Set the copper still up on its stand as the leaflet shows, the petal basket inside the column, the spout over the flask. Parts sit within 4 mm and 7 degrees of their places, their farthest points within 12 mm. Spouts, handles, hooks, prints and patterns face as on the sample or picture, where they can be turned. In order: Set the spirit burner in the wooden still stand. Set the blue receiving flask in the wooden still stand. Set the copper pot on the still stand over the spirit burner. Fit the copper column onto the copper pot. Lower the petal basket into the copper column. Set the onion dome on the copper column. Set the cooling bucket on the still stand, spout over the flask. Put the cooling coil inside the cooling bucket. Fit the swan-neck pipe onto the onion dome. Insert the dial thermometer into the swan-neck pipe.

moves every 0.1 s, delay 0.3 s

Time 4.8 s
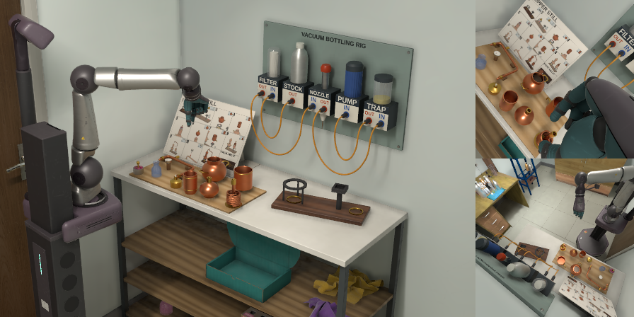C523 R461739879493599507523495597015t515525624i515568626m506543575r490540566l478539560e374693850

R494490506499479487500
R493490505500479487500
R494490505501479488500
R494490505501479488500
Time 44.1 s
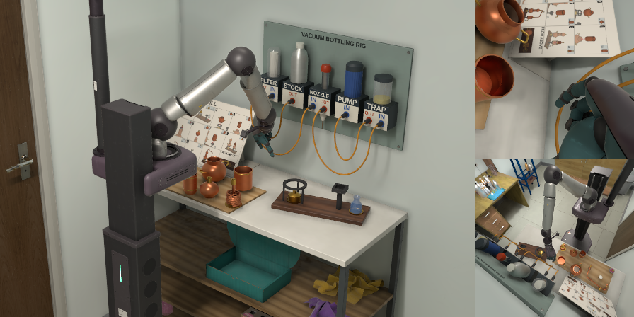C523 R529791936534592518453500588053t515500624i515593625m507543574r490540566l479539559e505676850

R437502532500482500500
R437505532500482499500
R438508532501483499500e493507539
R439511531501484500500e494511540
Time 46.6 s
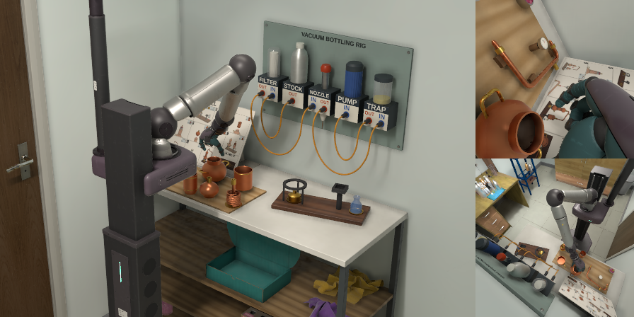C523 R477806964524591533418500558053t515500624i515593625m507543574r490540566l479539559e506690878

R501523499
R500518499
R500511499
hold
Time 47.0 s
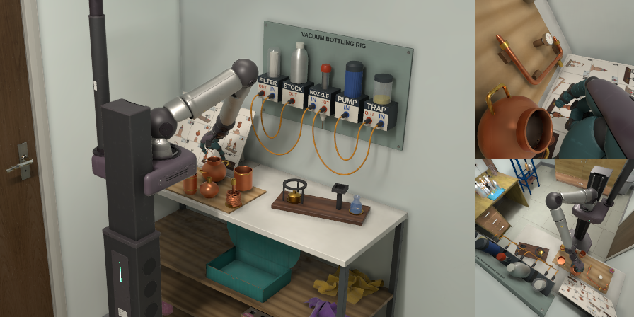C523 R479812964524591533419500558053t515500624i515593625m507543574r490540566l479539559e510698879

hold
hold
hold
Rt500505500i500493500
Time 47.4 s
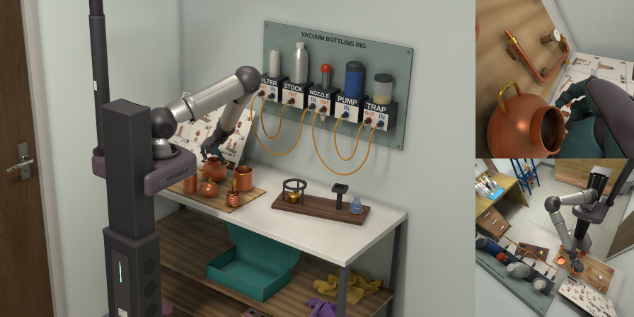C523 R479816964524591533419500558053t515500624i515593625m507543574r490540566l479539559e511701879

hold
Rt500505500i500494500
Rt500504500i500494500
Rt500504500i500494500
Rt500504500i500499500
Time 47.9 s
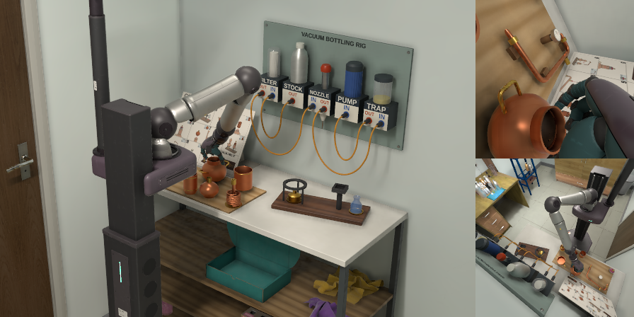C523 R479816964524591533419500559045t515505624i515586625m507543574r490540566l479539559e511701879

Rt500504500
Rt500504500
Rt500504500
Rt500504500
Rt500505500i500492500
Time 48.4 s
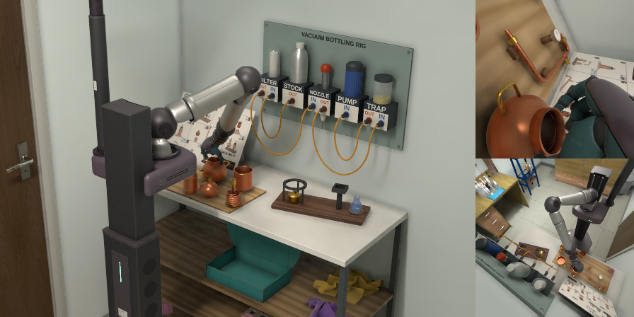C523 R479816964524591533419500559037t515511624i515584625m507543574r490540566l479539559e511701879

Rt501515499i501482499m500500497r500501498l500501498
Rt502524496i503474496r500500497l501500497
Rt502526495i503475495m500500497r500500497l501500497
R500495499t502528495i502474495m500500497r500500497l501500498
R499487499m500500497r500500497l500500498
R500473498500502500500i502474495m500500497r500500497l500500498
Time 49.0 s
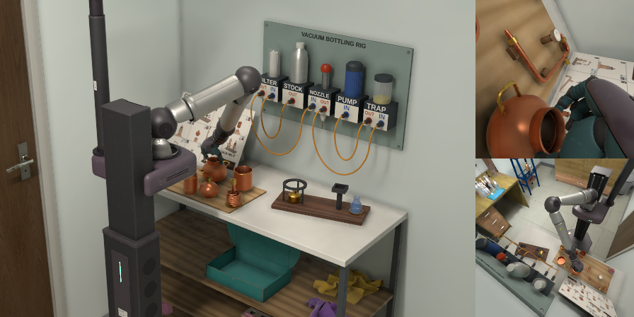C523 R479816964524591533419500559034t515513625i516581625m507543571r490540563l479539557e511701879

R502457497500505500500m500500497r500500497l500500498
R509445493500510500500
R517440487500515500500t501528494m500500497r500501498l500501498
R528443480500520500500
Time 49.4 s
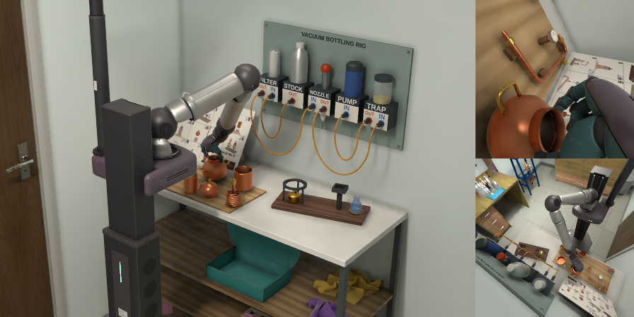C523 R479811964524591533420500559034t515513625i515580625m507543567r490540560l479539554e508694878

R539451473500522500500
R547461468500523500500t501526495m500501499r500501499l500501499
R553471465500522500500
R556479463500522500500
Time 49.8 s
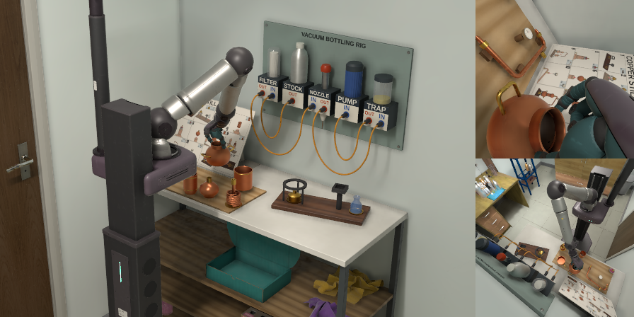C523 R485793960529591528431500573034t515513625i515581625m507544564r490541558l479540552e501677867

R557486462500522500500t501527495m500501499r499501499l500501499
R558492461500523500500
R558496461500523499500
R559499461500523499500e506505468
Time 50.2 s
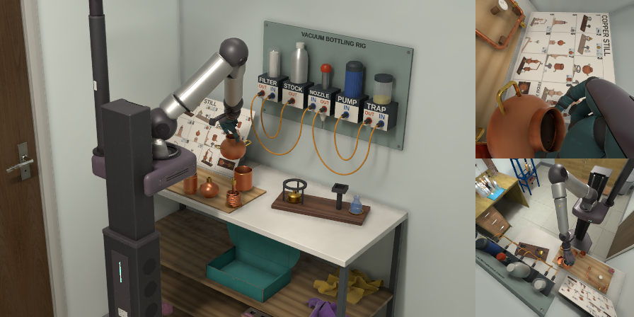C523 R503783948535591520452500588034t515513625i515581625m507545563r490542557l478541551e498669854

R559501461500523500500e505505472
R559502461500522500500
R559503461500522500500
R559504461500522499500
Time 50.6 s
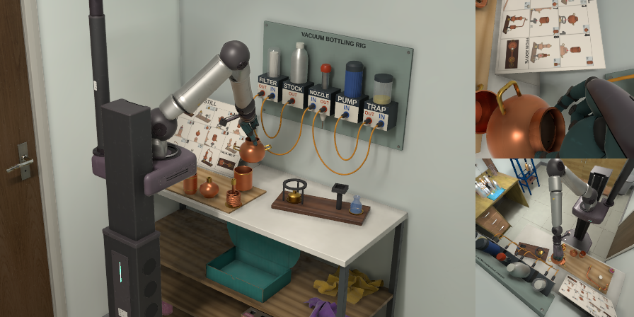C523 R523782935539591510476500597035t515513625i515581625m507545562r490542556l478542551e500670843

R559506461500523499500
R554509464500520499500
R547512469500515500500
R535515476500509500500
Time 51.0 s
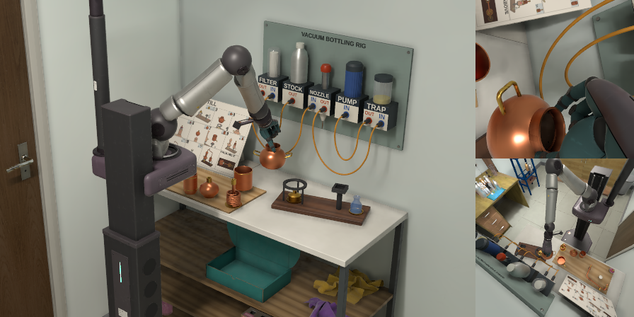C523 R543784922540592500502500600035t515513625i515581625m507545562r490542556l478542551e502673835

R521517486
R510514492500502499500e511517493
R503508497e507511496
Re503505499
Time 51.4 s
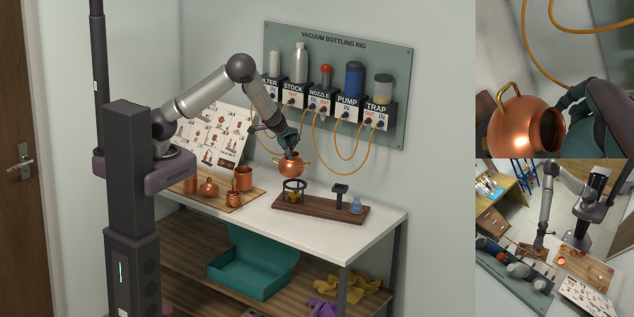C523 R558788912539592493518500598035t515513625i515581625m507545562r490542556l478542551e506679832

hold
hold
hold
hold
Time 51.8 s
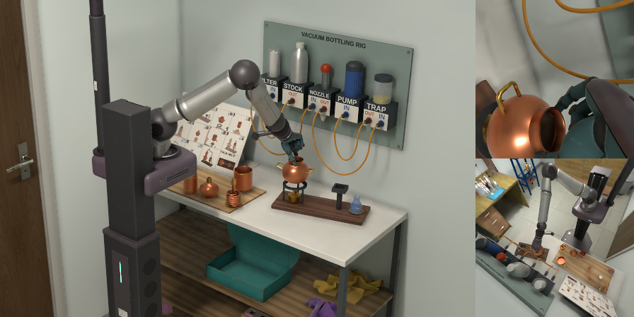C523 R560791911540591492519500598035t515513625i515581625m507545562r490542556l478542551e508681830

R498499500
R497499500
hold
hold
R498499500
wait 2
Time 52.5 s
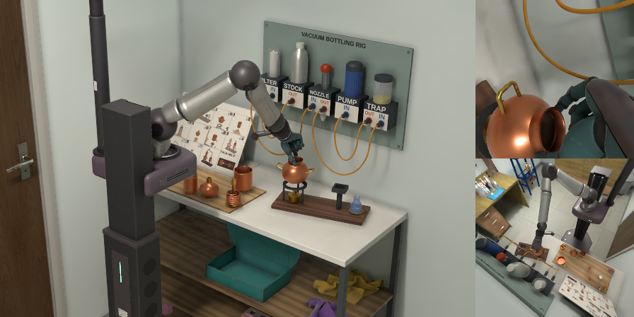C523 R559792911540591492519500598035t515513625i515581625m507545562r490542556l478542551e508682830

R500506500
R500513501499500500500
R500517501
R500514501
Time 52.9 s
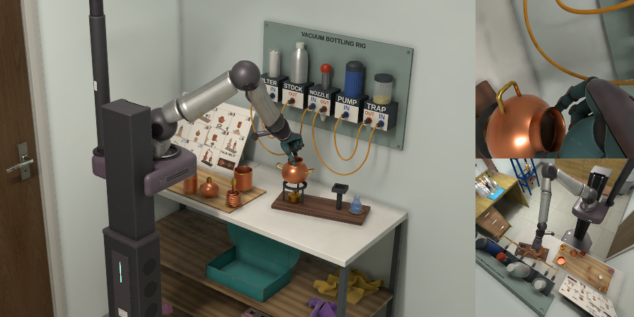C523 R559792911540591492519500598035t515513625i515581625m507545562r490542556l478542551e508682830

R499509500
Rt500527494r500501500
hold
hold
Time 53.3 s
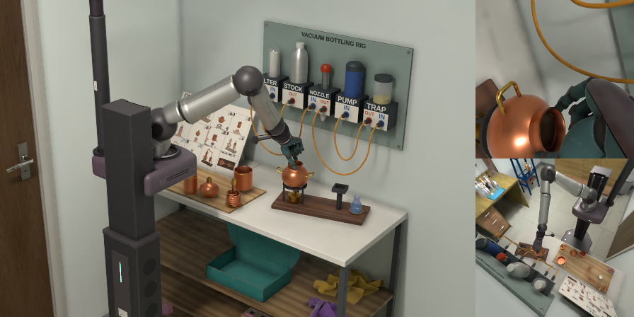C523 R560797912540591492519501598035t515513625i515581625m507545562r490542556l478542551e512688829

hold
Rt501520497i502479497
Rt501507500i501493500
Rt500499500i500501500
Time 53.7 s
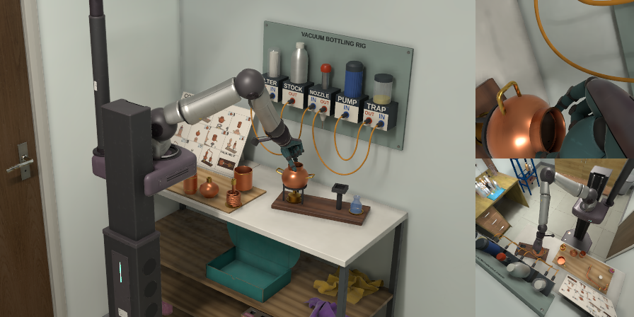C523 R560798912540591492519500598035t514513624i515581625m507545562r490543556l478542551e512689828

Rt500497500i500503500
Rt500496500i500505500
Rt500489500i500512500m500499505r500498503l500498503
Rt501491500i500507500m500498507r500497504l500499503
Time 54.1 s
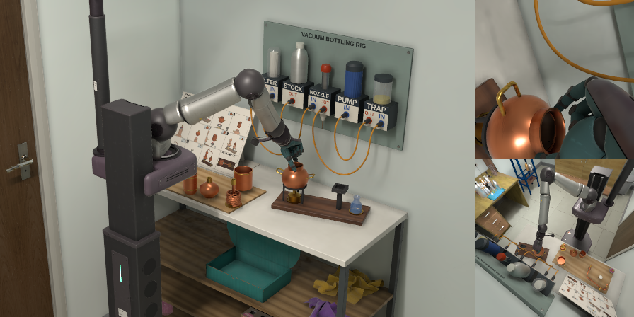C523 R560798912540591492519500598038t514511625i515583625m507545562r490543556l478542551e512689828

Rt501495500m500499508r500498506l501498505
Rt501500500m500500506l501499503
Rm500500504
R499498499m500500503r500500502l500500502
